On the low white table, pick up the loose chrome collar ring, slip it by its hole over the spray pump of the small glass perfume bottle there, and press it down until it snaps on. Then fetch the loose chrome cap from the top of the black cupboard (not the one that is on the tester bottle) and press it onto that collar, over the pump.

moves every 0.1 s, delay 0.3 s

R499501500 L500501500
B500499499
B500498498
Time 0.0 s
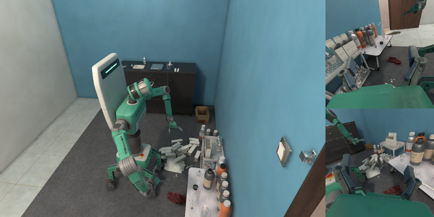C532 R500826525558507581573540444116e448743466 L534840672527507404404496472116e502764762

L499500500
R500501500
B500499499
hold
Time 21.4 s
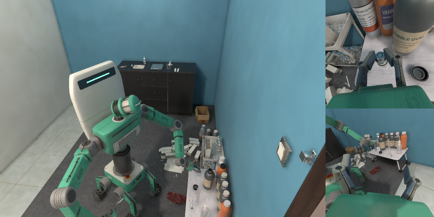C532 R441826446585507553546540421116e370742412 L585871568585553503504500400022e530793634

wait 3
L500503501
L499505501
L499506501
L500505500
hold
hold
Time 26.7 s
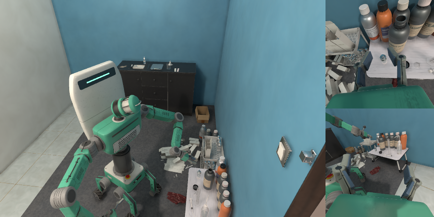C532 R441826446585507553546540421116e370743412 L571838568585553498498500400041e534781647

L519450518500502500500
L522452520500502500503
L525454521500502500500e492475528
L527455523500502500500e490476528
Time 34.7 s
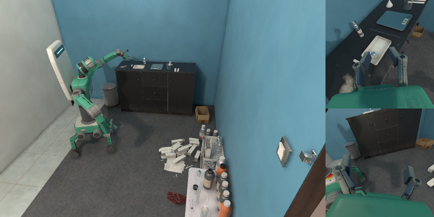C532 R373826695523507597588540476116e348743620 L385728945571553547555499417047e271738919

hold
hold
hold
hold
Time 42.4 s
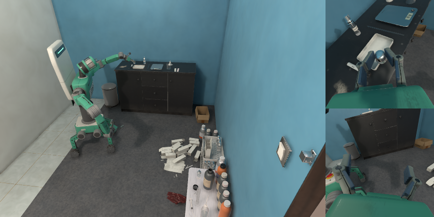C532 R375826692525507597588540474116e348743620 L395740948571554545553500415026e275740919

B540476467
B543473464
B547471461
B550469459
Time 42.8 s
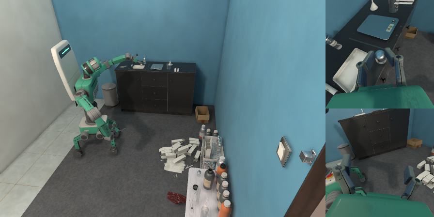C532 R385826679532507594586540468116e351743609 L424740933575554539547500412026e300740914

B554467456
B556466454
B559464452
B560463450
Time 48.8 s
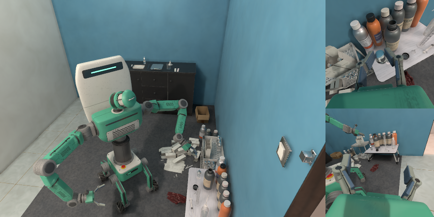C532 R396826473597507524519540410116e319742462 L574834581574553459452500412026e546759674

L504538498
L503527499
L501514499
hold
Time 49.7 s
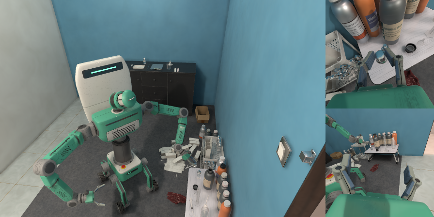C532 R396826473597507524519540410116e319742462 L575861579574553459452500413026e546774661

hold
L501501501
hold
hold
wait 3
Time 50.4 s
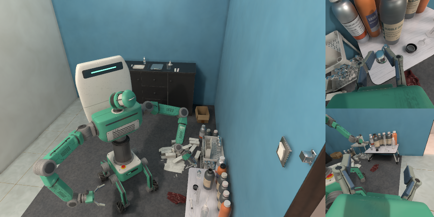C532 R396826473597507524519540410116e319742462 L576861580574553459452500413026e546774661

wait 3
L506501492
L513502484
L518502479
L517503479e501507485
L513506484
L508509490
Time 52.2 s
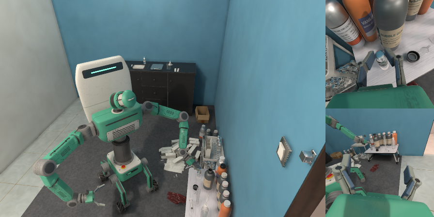C532 R396826473597507524519540410116e319742463 L584867569574553459452500413026e546779652

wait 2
L500503500
L500505500
L499505500
L500504501
L500502501
hold
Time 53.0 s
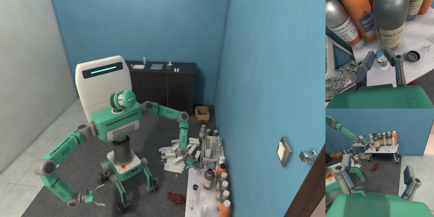C532 R396826473597507524519540410116e319743463 L584867569574553459452500413026e546779651

hold
hold
L500504500
L500508501
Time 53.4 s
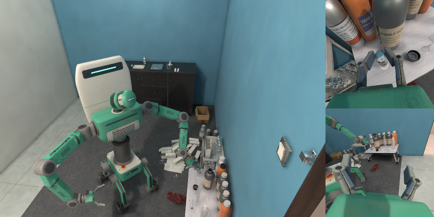C532 R396826473597507524519540410116e319742463 L584868569574553459452500413026e546780651

L498510501
L498510501
L497513502
L497516502501500501500
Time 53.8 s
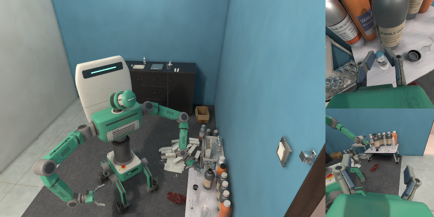C532 R396826473597507524519540410116e319742463 L585870569574553459452500413026e546781651

L497516502
L497515502
L498510502
L499504502
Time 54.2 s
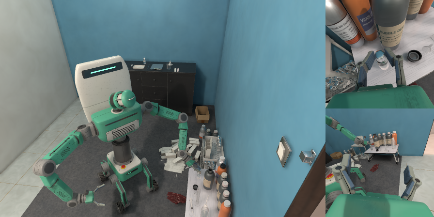C532 R396826473597507524519540410116e319743462 L584870569575551459452500412026e545782650

L499499501
L500495500
L500491500
L500489500
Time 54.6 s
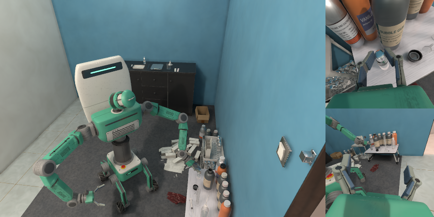C532 R396827473597507524519540411116e319743462 L584870569575552459452500412026e546782650

hold
hold
L500500500
hold
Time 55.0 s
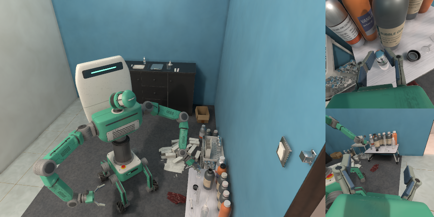C532 R397826473597507524519540410116e319743463 L584868569574554459452500412026e546779651

hold
hold
hold
hold
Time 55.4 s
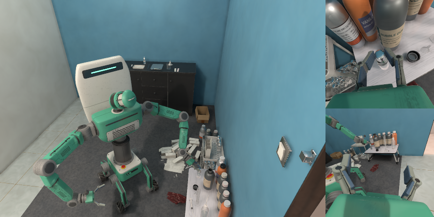C532 R396826473597507524519540410116e319742463 L584867569574554459452500412026e547779651

hold
L500505500
L500510500
L499511501
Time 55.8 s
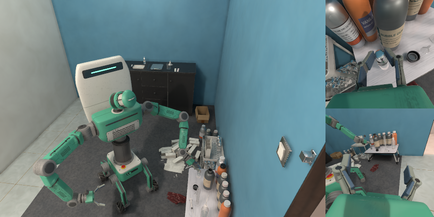C532 R396826473597507524519540410116e319742462 L584867569574553459452500412026e547779651

L500508501500500500526
hold
hold
hold
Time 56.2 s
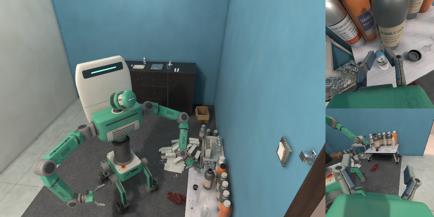C532 R396826473597507524519540410116e319742463 L585870569574553459452500412026e546781650

hold
hold
hold
hold
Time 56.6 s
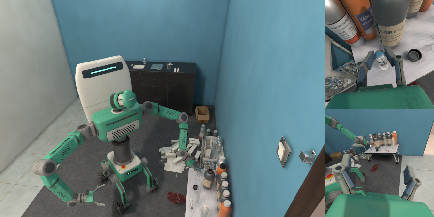C532 R396826473597507524519540410116e319742463 L584870569574553459452500412026e546781650

L499499501
L495493503
L490485506
L484475509
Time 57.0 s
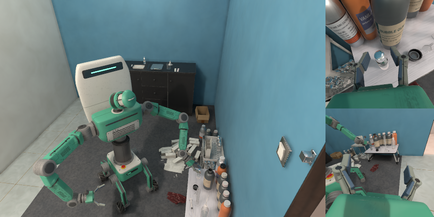C532 R396826473597507524519540410116e319743463 L584871569574554459452500412052e546781650

L479468512
L474464515
L471465517
L471468517
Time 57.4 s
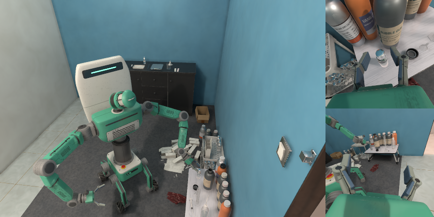C532 R396826473597507524519540410116e319742462 L581865571574554459452500412052e547777654

L473473515e497489520
L479480512
L486486509
L493493504
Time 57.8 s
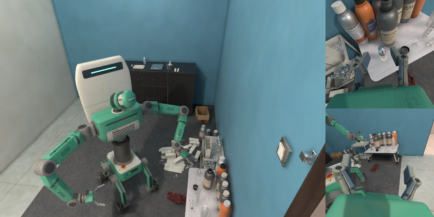C532 R396826473597507524519540410116e319743462 L569850578574554459452500412052e547769664

L497498501
hold
hold
hold
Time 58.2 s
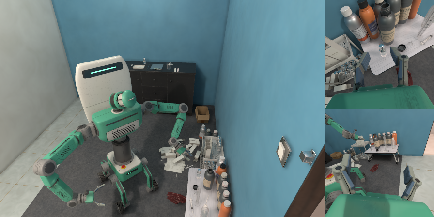C532 R396826473597507524519540410116e319743462 L563843581574554459452500412052e546767669

hold
hold
hold
hold
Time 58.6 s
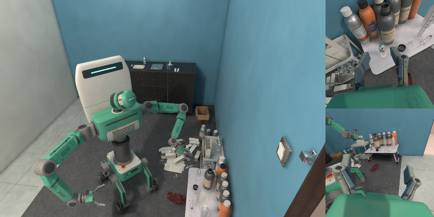C532 R396826473597507524519540410116e319743462 L563843581574554459452500412052e546767669

hold
hold
hold
hold
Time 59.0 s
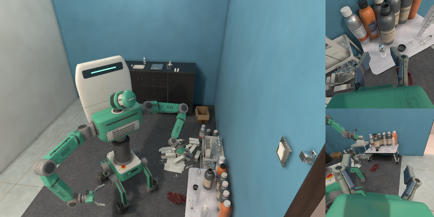C532 R396826473597507524519540410116e319743462 L563843581574554459452500412052e546767669

done
